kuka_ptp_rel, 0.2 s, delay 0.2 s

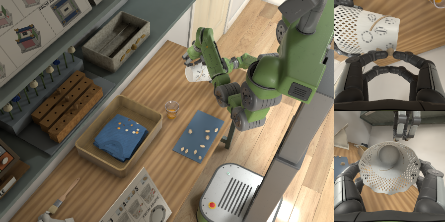R joints 50 -11 48 18 138 -135 -8, 437 -246 161, 57 81 13, 72 -57 40, 112, tips 18 -65 147, 18 64 147, -18 64 147, -18 -62 147. L joints -42 8 54 51 35 -113 -46, 512 -176 245, 28 -20 -94, 57 82 -1, 9, tips 19 14 131, 18 -11 131, -18 -6 129, -18 6 129. Torso joints 826. Base. Camera -22 1138 1606, 28 -55 -78, -87 -49 3

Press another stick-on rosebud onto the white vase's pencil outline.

R: PTP_REL {A1 -0.01, A2 0.18, A3 -0.16, A4 -0.08, A5 -0.02, A6 0.03, A7 -0.04}
R: GRIP(97.0)
L: PTP_REL {A1 0.02, A2 1.56, A3 -1.26, A4 -2.04, A5 0.18, A6 0.14, A7 0.28}
L: GRIP(0.0)
